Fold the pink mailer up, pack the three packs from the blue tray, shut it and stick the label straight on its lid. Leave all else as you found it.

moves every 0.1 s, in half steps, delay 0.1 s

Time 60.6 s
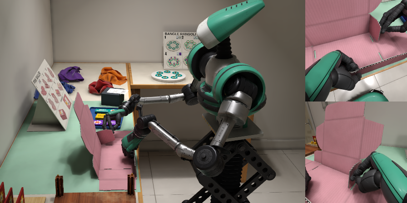C520 R458702699497567426406473479000t509548618i519541622m505553626r487551622l472553609e558679776 L487708671526580554594466505000t519455621i520443624m504439624r487439620l472440609e556674584

R492502448488560474500t501491502i503507502m500498499e548570360
R483504451486564476500t501492502
R476508456483566479500
R475508465483560481500m500499500
R483508479489538488500t501498501i501505502m500499500
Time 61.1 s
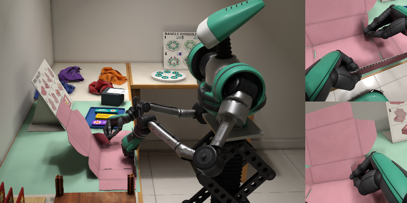C520 R456701687472562427405494531000t510540620i522544623m504551626r487551622l472553609e571693742 L487708671526580554594466505000t519455621i520443624m504439624r487439620l472440609e556674584

R496498493
R518468506502500498500t503516494i500495498m501495497
R539438516505492503500t505530485i498484492m501491494
R551440523513476513500t506534481i497481490m501489494 Lt506469480i500524488m499502500
R553460527521460522500t504523488i499489494m501490495
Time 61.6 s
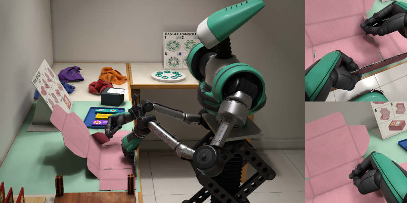C520 R458695686464561429411499545000t511545619i522543623m504551625r487551622l472553609e576693730 L487708671526580554594466505000t519455621i520443624m504439624r487439620l472440609e556674584

R555480535527452527500t504514493i501495498m502491496
R556490538527450529500t503505497i503500500m503493496
R558498540525448529500t502497501i503504502m502495498
R559498542525448529500t500491503i501509504m502497499
R559498544525448529500i501508503
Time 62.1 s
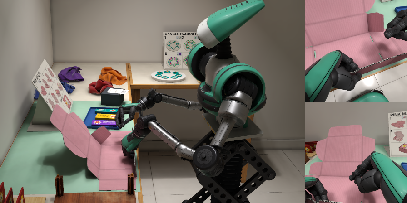C520 R472690695476568431404472506000t510546618i522540622m503552626r487551622l472553609e580685765 L487708671526580554594466505000t518455621i520443624m503439624r487439620l472440609e556674584

R555498541525452527500e473340660
R542498531519462520500e465354617
R530498524516472515500e464378576
R523498519513476513500e476412547
R523500519513476513500m500498499e511470512
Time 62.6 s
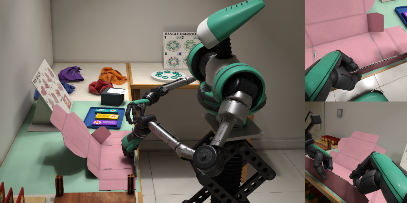C520 R485689705485576437417455466000t510541621i522545624m504551626r487551622l472553609e574652798 L487708671526580554594466505000t518455621i520443624m503439624r487439620l472440609e556674584

R531500526516470517500e556536475
R543498535520460524500i500503501e576558456
R550512540525452529500 Lt505469480i499524487m501501500l499501500
R546530539527450529500i500502501
R534548533527448529500
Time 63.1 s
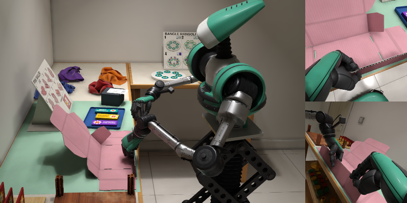C520 R495691714487583446445449434000t510540621i522546624m504550626r487551622l472553609e586656794 L487708671526580554594466505000t519455621i522443624m504439625r487438621l472440609e556674584

R523558528527450527500
R498550509519462520500t501509497i499495498m500496498
R466530487510480510500t503524488i498487494m501492495
R438514481502486502500t505534480i497481490m501489493e409510513
R424506491502484500500t504524487i500486493m501491495
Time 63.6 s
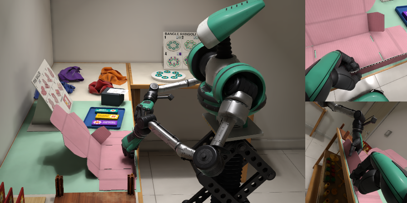C520 R495701716488588455478453415000t509544619i518545624m504551626r487551622l472553609e575659794 L487708670526580554594466506000t519455621i523443624m504439625r487438621l472440609e556674584

R422502491500480500500t504514493i502493497m500492496
R425502478500480500500t503503498i502503502m500493497
R436502461500478500500t501496501i502507503m500495498
R444504445500476500500t501491503i501509504m500497499 Lt503471482i496526487m500503499l501502500
R460504431500472500500 Lr500502500
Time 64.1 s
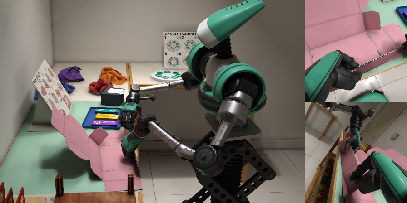C520 R478702710496588453493453412000t509545618i521540622m504552626r489540615l472553609e551666787 L487708670526580554594466507000t520453620i523441625m504439625r488440620l471441609e556674584

R474506422500468500500t501494502 Lt502474484i497525488m500507496l501501500
R494506421500474500500
R512504426 Lt500476485i498528486m500503498r500502500l500499500
R518502445500496498500t501509497i500496498m501497498 Lt501475485i499530485m500503499r500502500l500502499
R512500473t504525489i499488494m501492496
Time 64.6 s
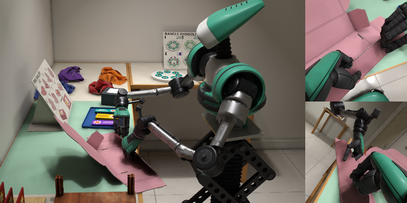C520 R475702694505588454510453412000t510539620i522547624m503550626r488546619l472553609e540671778 L487710670527580554593465507000t521451619i520439625m504445622r488442620l473442609e556674584

Rt506534481i498482491m501489494 Li500531485r501502499
R502502500t505525487i500489494m501491495
Rt505514493i502498499m502493496 Lt500474484i499532484r500502500
R505492503t503502499i502507503m503492496
R515464513498506500500t502494503i503511505m501494497
